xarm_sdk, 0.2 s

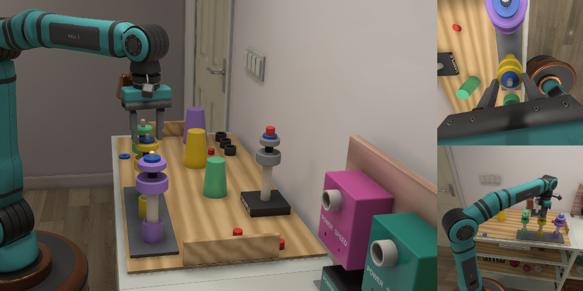R 643 -128 1055, 0 1 -100, -74 -67 0, 50. Base. Camera 1163 -1150 1436, -29 90 -33, 95 32 4
arm.set_servo_cartesian([643.0, -127.7, 1054.7, -179.9, 0.4, -47.6])
arm.set_gripper_position(386)
base.move(0.0, 0.0, 0.0)

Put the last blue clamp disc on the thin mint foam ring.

arm.set_servo_cartesian([638.2, -120.6, 1089.6, -180.2, 0.1, -48.1])
base.move(-0.1, 0.2, 0.0)
